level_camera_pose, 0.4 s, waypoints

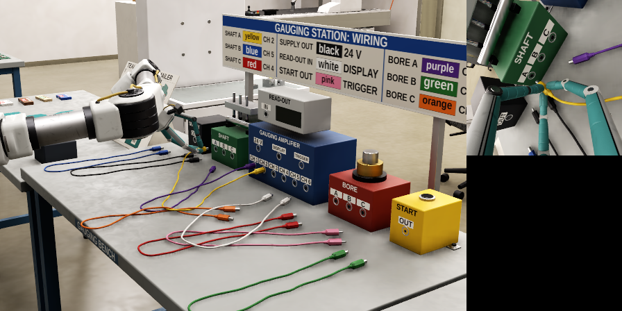R -107 544 1927, 63 67 39, -57 74 -35, 7, tips 0 -7 197, 11 4 199, -10 4 199. Base. Camera 1447, 0 28 96, 100 1 0
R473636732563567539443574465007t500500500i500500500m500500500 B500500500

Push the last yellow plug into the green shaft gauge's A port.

R474636732563567539443574465000t500506498i480494492m518493493
